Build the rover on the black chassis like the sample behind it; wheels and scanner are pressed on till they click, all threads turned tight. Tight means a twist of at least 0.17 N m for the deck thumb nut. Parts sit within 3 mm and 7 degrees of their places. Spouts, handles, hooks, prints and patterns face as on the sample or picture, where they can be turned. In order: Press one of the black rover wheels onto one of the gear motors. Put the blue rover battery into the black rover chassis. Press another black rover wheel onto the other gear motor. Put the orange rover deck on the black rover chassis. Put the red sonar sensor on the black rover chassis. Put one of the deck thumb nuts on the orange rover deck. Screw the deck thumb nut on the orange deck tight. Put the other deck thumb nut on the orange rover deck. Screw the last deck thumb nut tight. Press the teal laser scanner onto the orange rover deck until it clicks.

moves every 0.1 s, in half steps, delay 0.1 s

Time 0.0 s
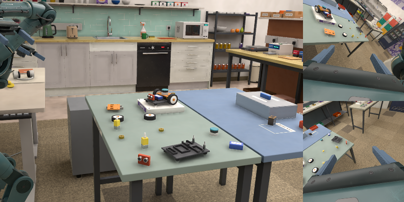C516 R382529537578550461459494409110e377505624 L344563683582533454466464413110e266608731

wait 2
R498502499499502502500
R496504499501504504500
R492506499501504509500e513514498
R488506498502506513500e521520494
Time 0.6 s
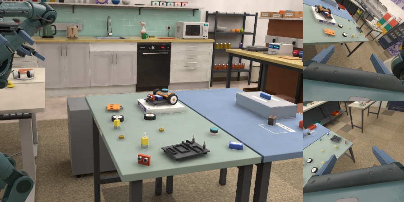C516 R381530537575552460457493410110e378507624 L344563683582533454466464413110e266608731

R486508497503510516500e525526496
R482508498502514520500e527532496
R475508498501516522500e529538495
R471506499502520524500e532544494
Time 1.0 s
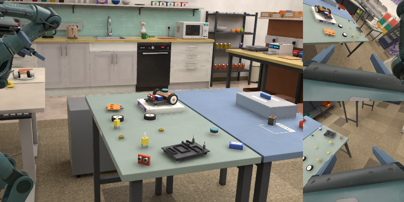C516 R377532537563563454450487414110e384513623 L344563683582533454466464413110e266608731

R468504502502524526500e533550490
R461500504500528530500e538558488
R458498507500534532500e536562482
R454492510498540531500e536570481
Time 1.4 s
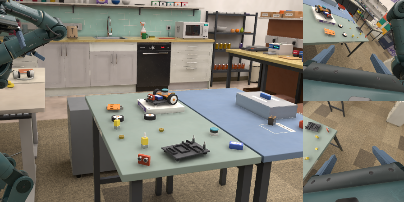C516 R369532538537574444436476427110e391525620 L344563683582533454466464413110e266608731

R450484517493544532500e534574476
R447478526492550531500e531578470
R450470536488554530500e526578467
R452464547482560528500e524584455
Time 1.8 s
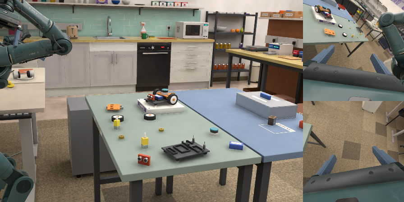C516 R358527544497574433422456456110e398542614 L344563683582533454466464413110e266608731

R456460561475564523500e519586450
R464460574470568521500e512584447
R472462590462572519500e505586441
R484468604453572514500e500582432
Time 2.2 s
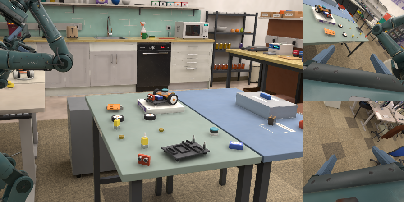C516 R350519560451553431421439509110e401561603 L344563683582533454466464413110e266608731

R496480617444572509500e493576428
R509496630437572506500e487570421
R520516634430568501500
R533540640425568502500
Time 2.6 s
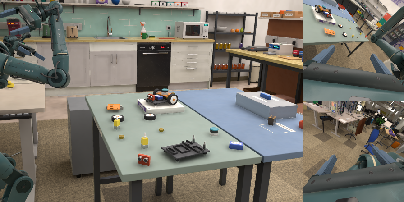C516 R352518587416521450446457572110e398576587 L344563683582533454466464413110e266608731

R547568647430568506500e471546418
R562602646435570505500e468534415
R568634629435566499500e468524419
R559648600431560487500e473510432
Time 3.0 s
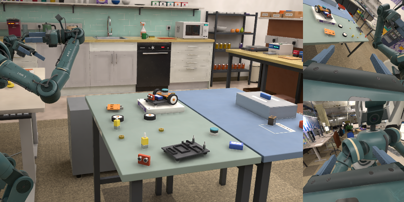C516 R365539617400502491491503600110e391584570 L344563683582533454466465413110e266608731

R539636577427556473500e480498447
R524610561429554461500e489490465
R522592552433554456500e494486475
R533584545434558457500e495484477
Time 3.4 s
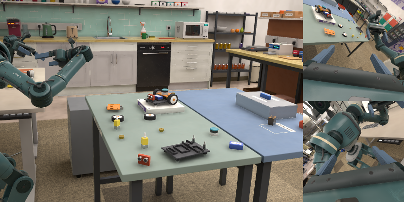C516 R372565631408531523536550579110e388583561 L344563683582533454466464413110e266608731

R547578535441560461500e496484480
R559574526447562463500e496484480
R567566521453562463500e496484480
R576556513461562466500e496486482
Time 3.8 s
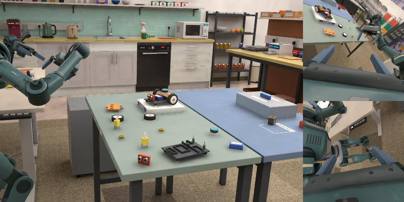C516 R384581637436566539577557529110e387580557 L344563683582533454466464413110e266608731

R578548506467562466500e496484482
R580538500473558468500e496484482
R580528495479556470500e495484484
R579518491483554469500e495484484
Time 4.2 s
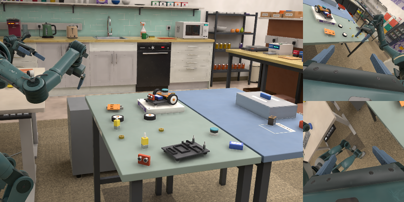C516 R401590637474586543590538480110e386577553 L344563683582533454466464413110e266608731

R574510487487548470500e496488486
R570502486491544471500e496492488
R566496486494542475500e497492490
R558492486498536476500e496488488
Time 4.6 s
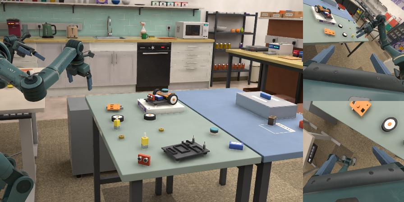C516 R416591634507592539583516447110e386574551 L344563683582533454466464413110e266608731

R551490486499532478500e496490488
R545488486500528481500e497490490
R538486488501522484500e498492493
R531488489501518485500e497496495
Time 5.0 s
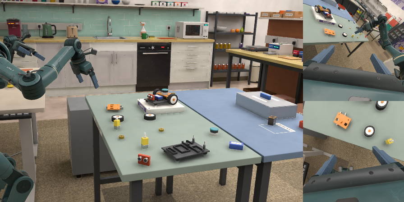C516 R426588630528589535572505431110e385572549 L344563683582533454466464413110e266608731

R523490493500514487500
R516492495501510490500
R510494497502506494500
hold
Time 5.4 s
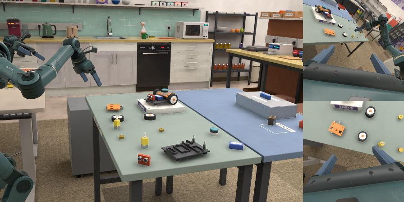C516 R430586629537587533566500425110e385571548 L344563683582533454466464413110e266608731

hold
R502500501498498499472 L501500503
R504500501493492496500 L513506513
R509502503486480491500 L528514529
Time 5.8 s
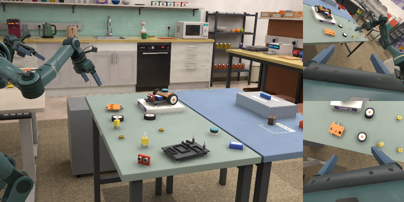C516 R431586629538587532568498427095e385571549 L345563684582533454466465413110e266608731

R520512505476462483500 L538524557500496506500
R527520507466446476500 L537534584502490511500
R530526510457436473500 L513538604504484518500
R535530510453430471500 L486540616506478525500
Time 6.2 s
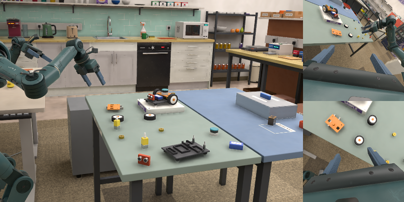C516 R436590631540588525587472459082e388572553 L352570701582541460474463411110e261606734

R535532510450426473500 L462538618507474528500e447474533
R535534510449424476500 L451536614509472530500e444474529
R535534510448424478500 L441536611509470530500e438468527
R534534512448426480500 L434532608509470530500e435466524
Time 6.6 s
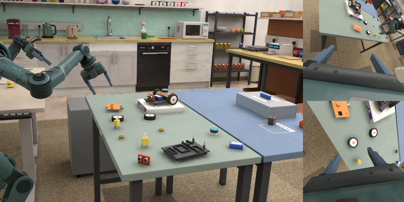C516 R444597633544588516585453525082e391574559 L342578726577560479501466406110e248600741

R535536510447426482500 L428530606509468530500e434466520
R535538510446426484500 L427528604509468529500e436466514
R535542510445426488500 L422528605512466527500e435466510
R532542511444426490500 L421526602512466527500e441468507
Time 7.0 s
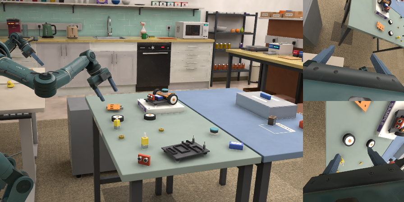C516 R451606635547588505551468580082e394575566 L325584749565576501530476408110e234593744

R530542510448432493500 L419526601513464525500
R527544507455442495500 L418524599513464523500
R519542506470460496500 L420522593512466521500
R510536501484478499500 L426518581511470518500
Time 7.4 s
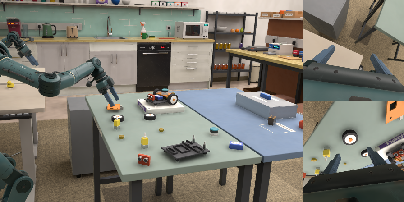C516 R457615636550587497511498599082e395576572 L308589770548585523556491418110e221586744

R504520501 L444512559510478514500
R500506500498498499500 L464508538507486511500e484492497
R500500500 L483506520504492506500
hold
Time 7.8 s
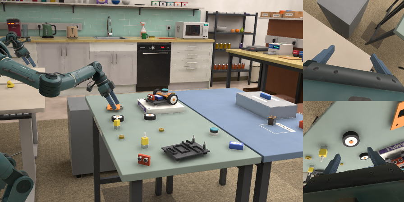C516 R457617636550586496507501600082e395576572 L299591780538587533566500425110e217583743

L500500500500500500500
hold
R500502500
R507518498
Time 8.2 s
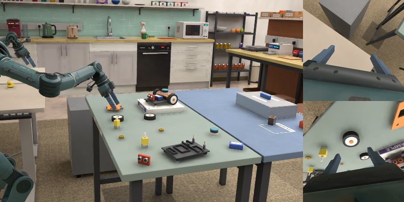C516 R458618636550586496507501600082e395576572 L299591780538587533566500425110e217583743

R513536494
R512550496501500503500
R507558498
R503556499
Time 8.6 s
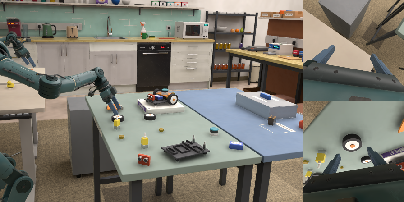C516 R460628635549587496507500600082e394579573 L299591780538587533566500425110e217583743

R500544500
R500524500
R500508500
hold
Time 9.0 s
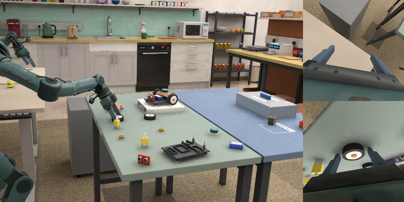C516 R460634635549587497507500600082e394581573 L299591780538587533566500425110e217583743

R500500500500500500469
hold
hold
hold
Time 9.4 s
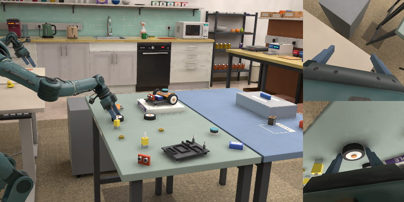C516 R460634635549587497507500600063e394581573 L299591780538587533566500425110e217583743

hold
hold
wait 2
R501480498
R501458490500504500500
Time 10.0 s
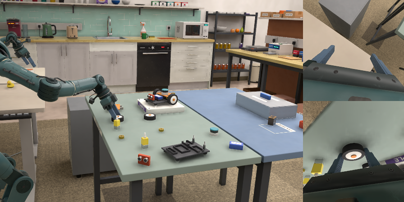C516 R460632635549587496507500600062e394581573 L299591780538587533566500425110e217583743

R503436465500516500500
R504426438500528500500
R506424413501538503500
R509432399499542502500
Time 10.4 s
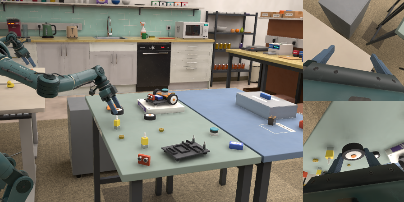C516 R461617623548587488526499597063e394574566 L299591780538587533566500425110e217583743

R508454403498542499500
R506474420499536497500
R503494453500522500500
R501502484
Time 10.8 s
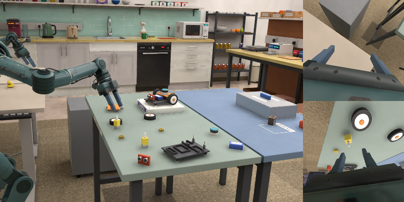C516 R462611606544587476549499587051e392570560 L299591780538587533566500425110e217583743

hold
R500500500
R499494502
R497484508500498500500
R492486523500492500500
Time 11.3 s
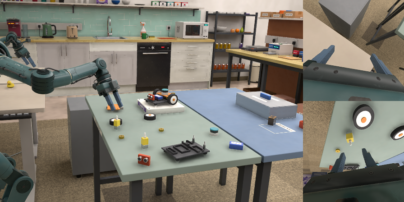C516 R462610606543587476549500587051e393570560 L299591780538587533566500425110e217583743

R485506545500486500500
R478534564500480500531
R476560570498478499500
R480568559498482499500
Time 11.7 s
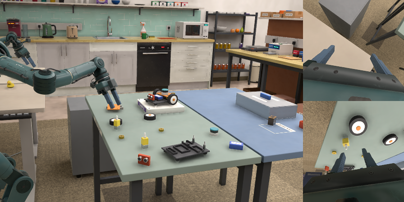C516 R458613617546587481539500592057e394573565 L299591780538587533566500425110e217583743

R488558534500490500500
R495538513
R499516504
hold
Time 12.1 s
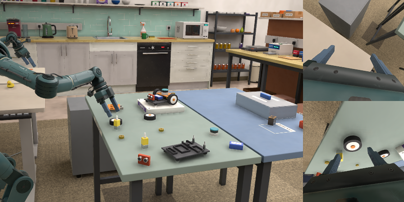C516 R456624623547587484532500595082e393577567 L299591780538587533566500425110e217583743

hold
R510518495
R517536493
R515544494
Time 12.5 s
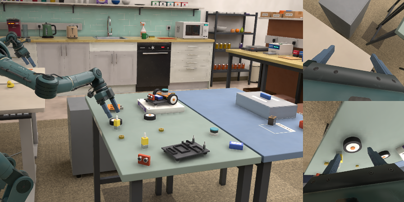C516 R457627623547587484533500595082e393578567 L299591780538587533566500425110e217583743

R507542498
R502526501
R500508500
hold
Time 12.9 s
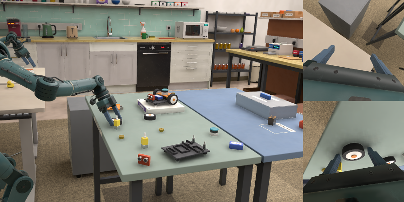C516 R459634622547587484532500595082e393579568 L299591780538587533566500425110e217583743

R500500500501500498469
R500500500
hold
hold
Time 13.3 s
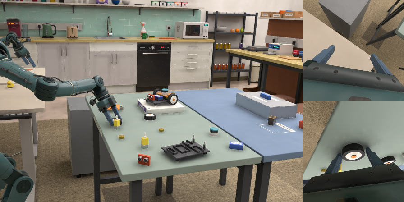C516 R459634622548586484532500595064e393579568 L299591780538587533566500425110e217583743

hold
hold
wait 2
R494486506
R485468514
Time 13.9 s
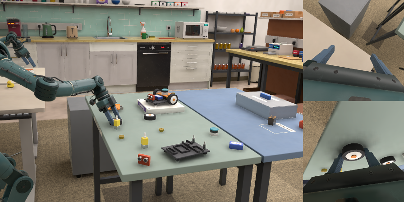C516 R459634622548586484532500595062e393579568 L299591780538587533566500425110e217583743

R468448527500504500500
R456436531501508503500
R461430514499512502500
R478430484499516502500
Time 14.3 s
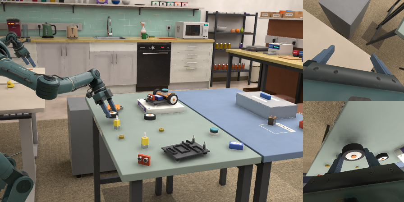C516 R452622628547587483536499593062e394577569 L299591780538587533566500425110e217583743

R507442449499518502500
R532456424500518500500
R549478413500514500500
R553496419500510500500
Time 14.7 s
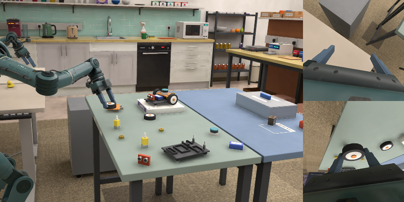C516 R454611616544587476548500588062e393571563 L299591780538587533566500425110e217583743

R543512441
R527518465
R511514485
R504504495
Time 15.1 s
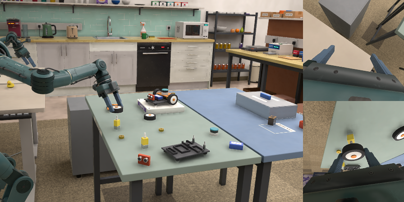C516 R462613604542587475551500586062e392570559 L299591780538587533566500425110e217583743

hold
hold
R500508500501504498500
R499518502501506498500
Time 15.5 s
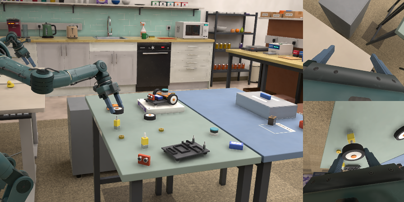C516 R462614604543587475551500586062e392570559 L299591780538587533566500425110e217583743

R499520502
R499514502
R498512499
R498514499
